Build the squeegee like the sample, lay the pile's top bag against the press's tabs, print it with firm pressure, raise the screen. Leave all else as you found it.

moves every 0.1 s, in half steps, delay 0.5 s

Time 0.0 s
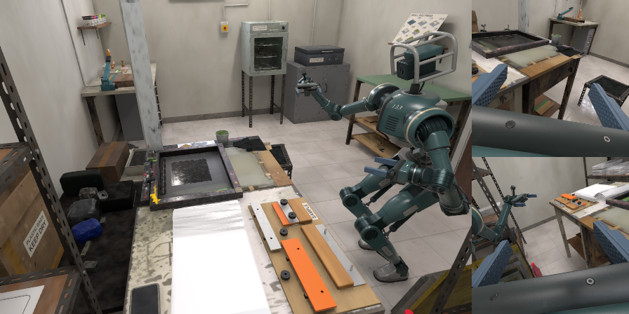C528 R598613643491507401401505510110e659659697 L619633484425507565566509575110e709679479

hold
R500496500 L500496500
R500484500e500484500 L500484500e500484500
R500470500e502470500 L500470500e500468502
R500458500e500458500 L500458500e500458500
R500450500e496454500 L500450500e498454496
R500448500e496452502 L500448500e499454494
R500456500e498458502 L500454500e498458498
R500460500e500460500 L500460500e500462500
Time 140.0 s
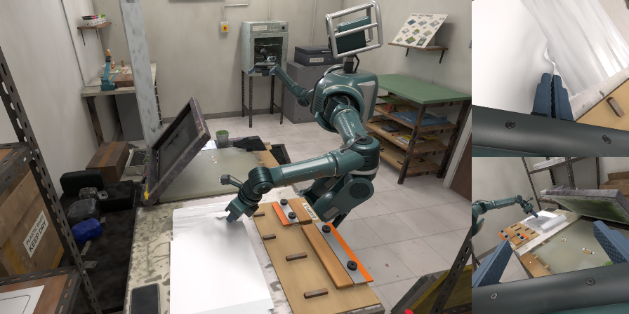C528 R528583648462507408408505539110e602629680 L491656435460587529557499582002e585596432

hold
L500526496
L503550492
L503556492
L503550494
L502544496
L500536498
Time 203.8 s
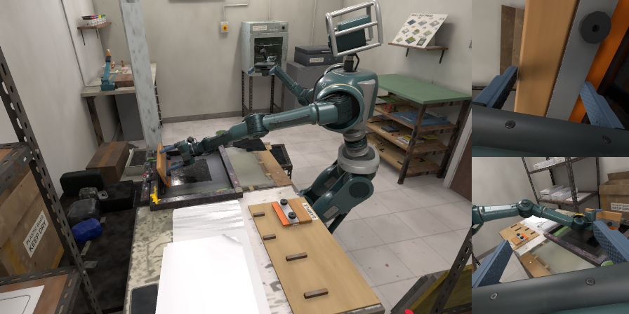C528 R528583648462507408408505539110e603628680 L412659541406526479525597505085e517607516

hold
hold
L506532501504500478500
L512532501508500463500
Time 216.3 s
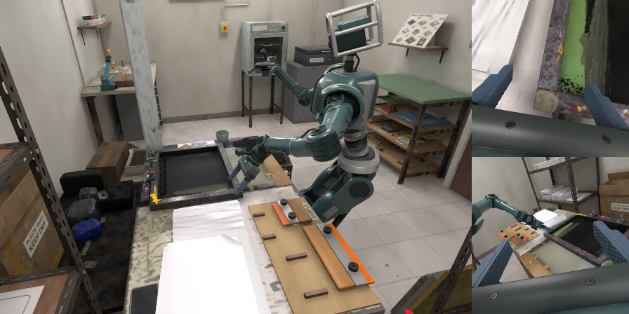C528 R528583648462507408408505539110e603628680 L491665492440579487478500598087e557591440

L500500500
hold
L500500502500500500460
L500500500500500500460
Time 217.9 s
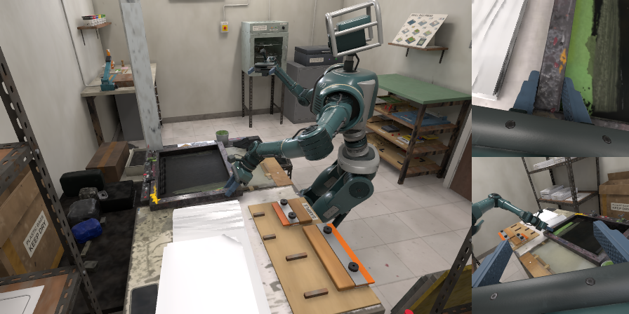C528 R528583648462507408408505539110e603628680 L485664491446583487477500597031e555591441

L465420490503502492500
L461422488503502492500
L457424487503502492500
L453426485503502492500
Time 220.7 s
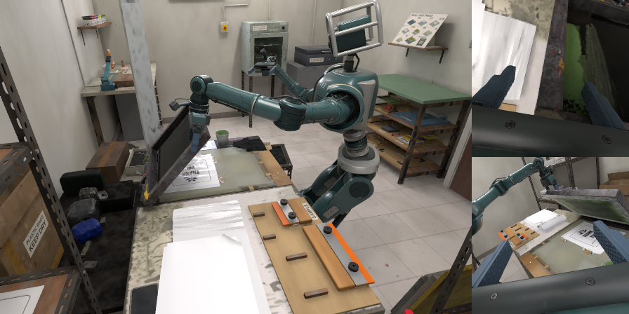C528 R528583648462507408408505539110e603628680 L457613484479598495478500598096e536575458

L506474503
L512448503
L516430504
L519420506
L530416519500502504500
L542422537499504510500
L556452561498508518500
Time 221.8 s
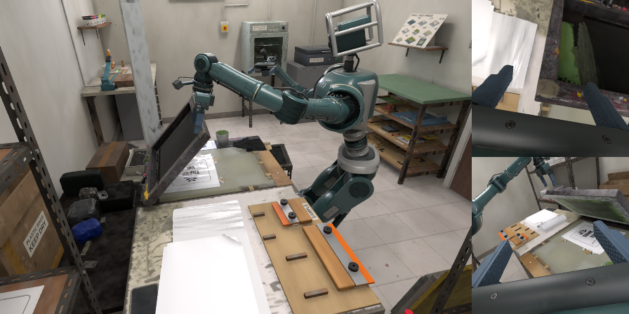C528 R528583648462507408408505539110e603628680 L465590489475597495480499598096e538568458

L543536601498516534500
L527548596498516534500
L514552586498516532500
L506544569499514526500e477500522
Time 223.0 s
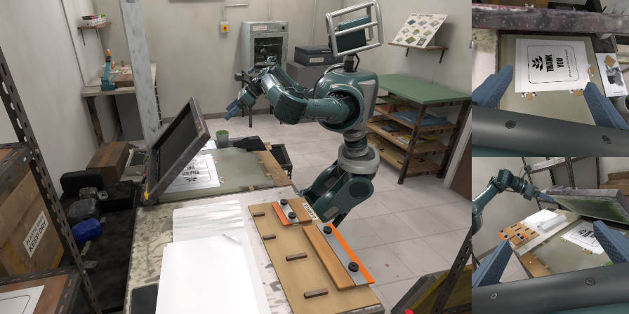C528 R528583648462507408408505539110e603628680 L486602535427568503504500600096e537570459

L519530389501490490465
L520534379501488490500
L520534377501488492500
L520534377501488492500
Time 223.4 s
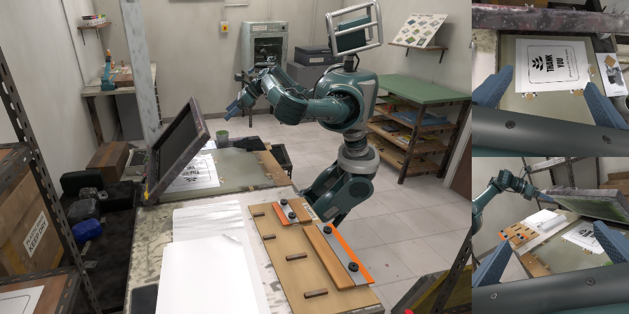C528 R528583648462507408408505539110e603628680 L487604530428569503503500600090e541573454

L520534375501488490500
L516538375501488490500e597560481
L512542379501488490500
L504548380501488490500
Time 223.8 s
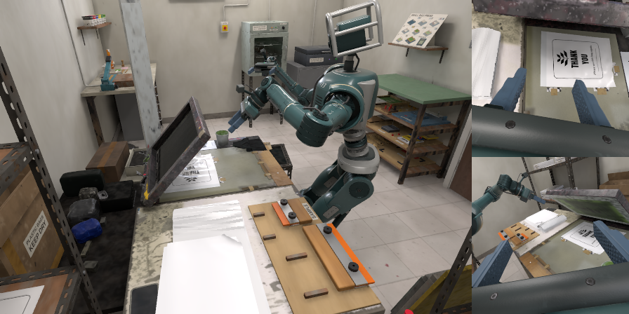C528 R528583648462507408408505539110e603628680 L492611503433574498494498600050e561587438

L495552381501488490500e556526500
L487556386501488492500e536518502
L478560389499490492500e522510500
L474562390499490492500e504500500
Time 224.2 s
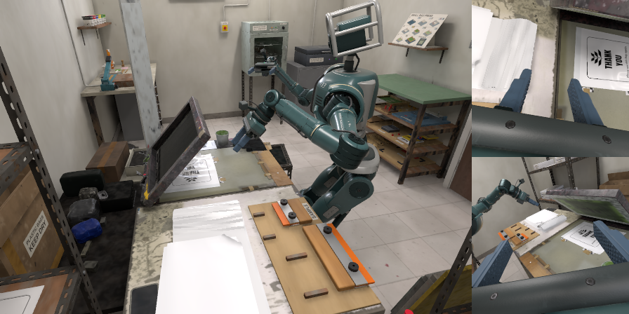C528 R528583648462507408408505539110e603628680 L496618479438578494487497599050e583599433

L472564392501490492500e492494499
L470566394501490492500e480488498
L469564396501490492500e468486498
L469564398501490492500e456488501
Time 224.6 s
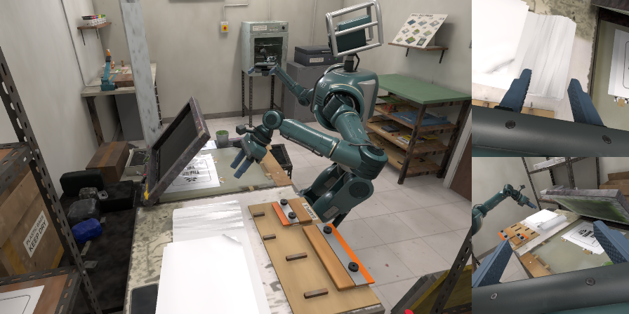C528 R528583648462507408408505539110e603628680 L494630454445583490478497598050e592603433

L467564398501490492500
L469560404501490494500
L473556414501492494500
L479550439500494496500
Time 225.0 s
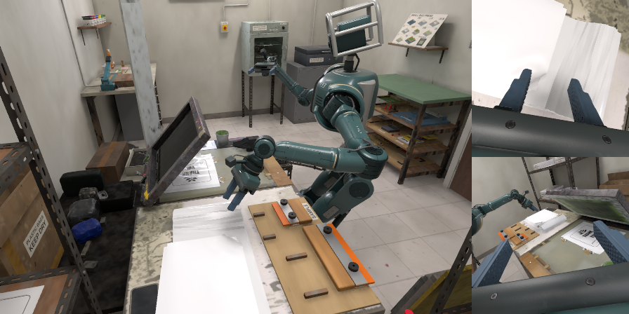C528 R528583648462507408408505539110e603629680 L488645430451586487471498596050e588601433

L484546464498496498500
L490546485
L494546497
L498538502
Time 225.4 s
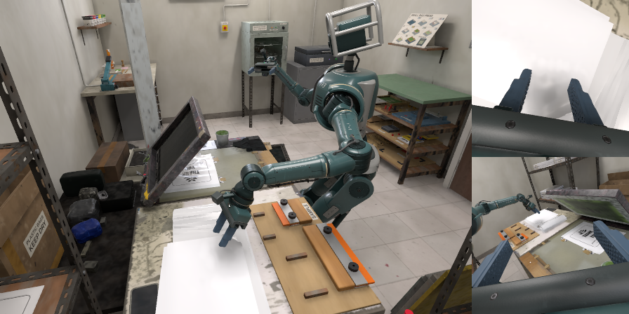C528 R528583648462507408408505539110e603628680 L482659408457589485464498593050e575596434

L498528502
L500516502
hold
hold
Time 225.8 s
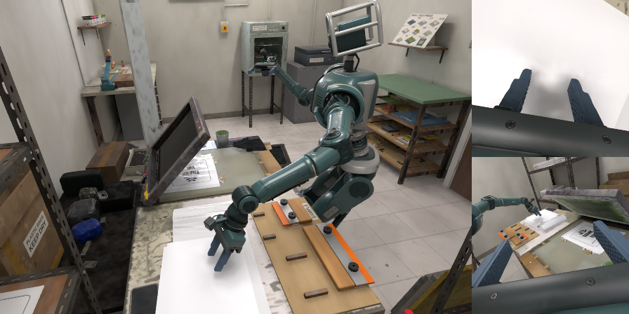C528 R528583648462507408408505539110e603628680 L479670400459590484462499592050e565592437

L511514511
L518514520
L521514525502500496500
L522514523
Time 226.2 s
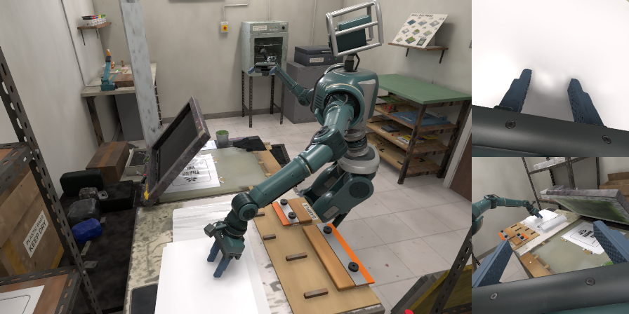C528 R528583648462507408408505539110e603628680 L479673400458589483462499592050e563592438

L522514523
L520514522
L515512514
hold
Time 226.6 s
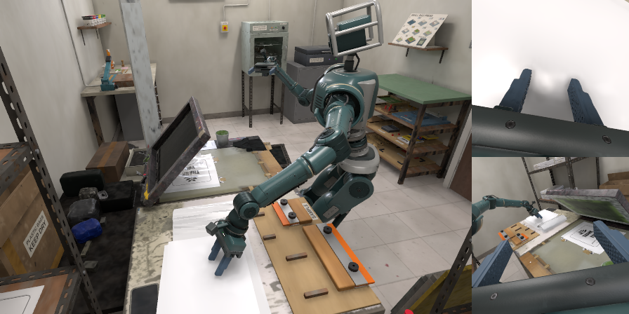C528 R528583648462507408408505539110e603628680 L481673403458589483462499592050e568593436

hold
hold
L504504500e502492500
L504492500e506492499
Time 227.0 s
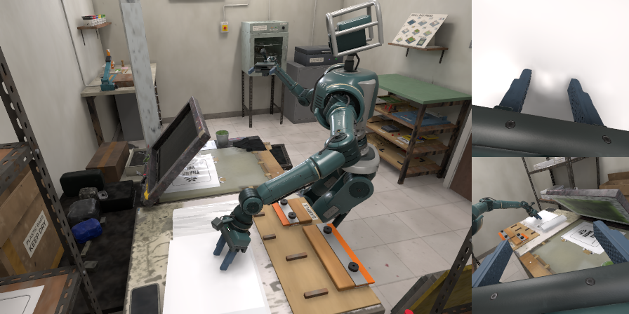C528 R528583648462507408408505539110e603628680 L484673408458589483462499592050e573595434

L502468500e515494496
L502446502
L509438507
L517434514
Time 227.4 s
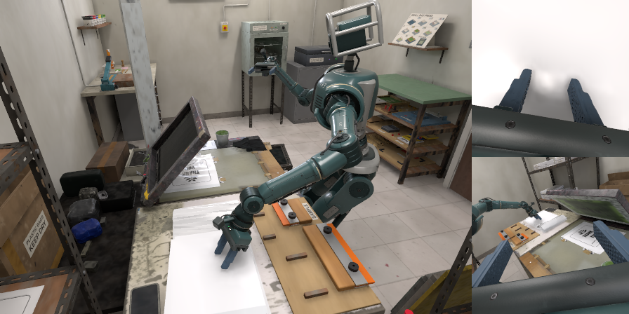C528 R528583648462507408408505539110e603628680 L484673408459590483462499592050e573594434

L531430526
L544426537
L552424542
L552424542e556512500
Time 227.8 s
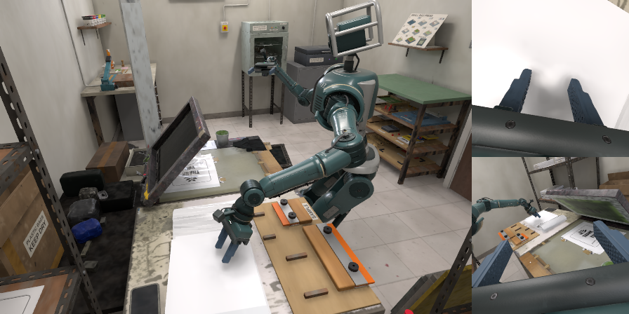C528 R528583648462507408408505539110e603628680 L486662409459590484462499592050e578594433

L550426542
L548428542
L540442535
L529458525502500500500
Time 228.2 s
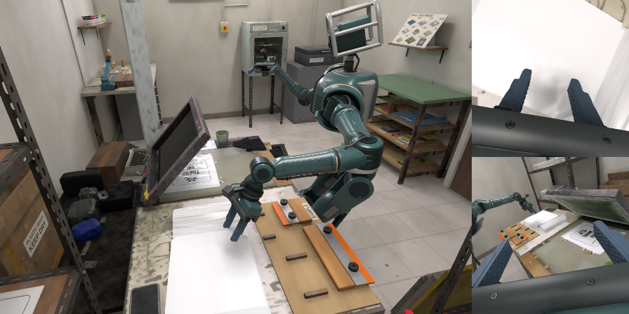C528 R528583648462507408408505539110e603628680 L496645417459590484462500592050e591595432

L515480514
L504494504
hold
hold
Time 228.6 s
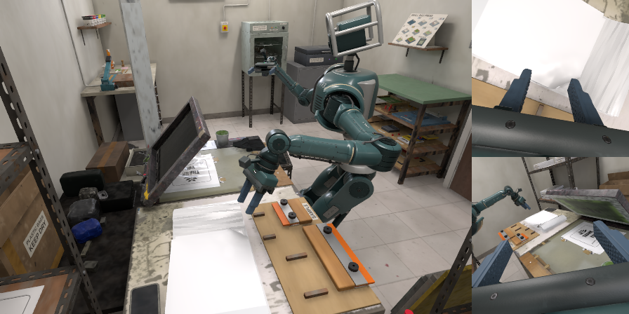C528 R528583648462507408408505539110e603628680 L505631425459590483462500592050e600596433

hold
hold
hold
hold
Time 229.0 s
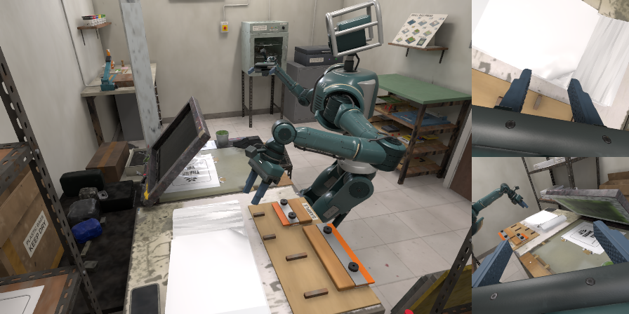C528 R528583648462507408408505539110e603628680 L506629426459590484462499592050e602596433

hold
hold
hold
hold
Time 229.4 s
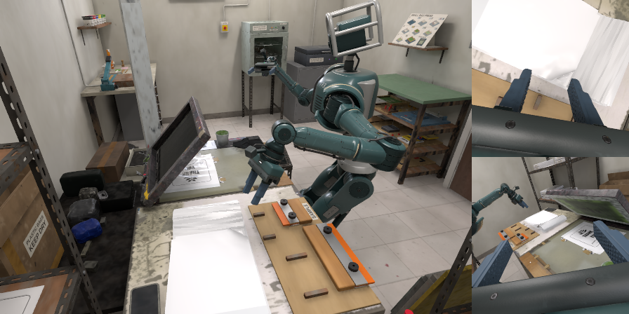C528 R528583648462507408408505539110e603628680 L506629426459590484462499592050e602596433

hold
hold
hold
hold
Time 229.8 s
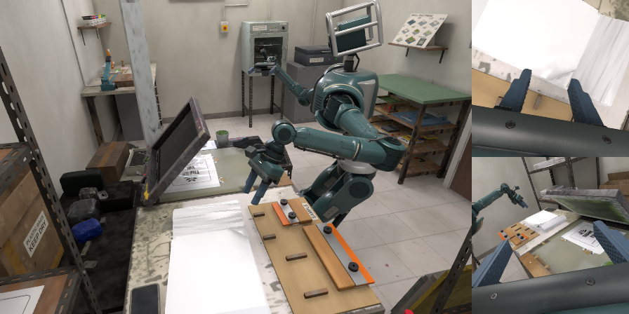C528 R528583648462507408408505539110e603628680 L506629426459590484462499592050e602596433

done
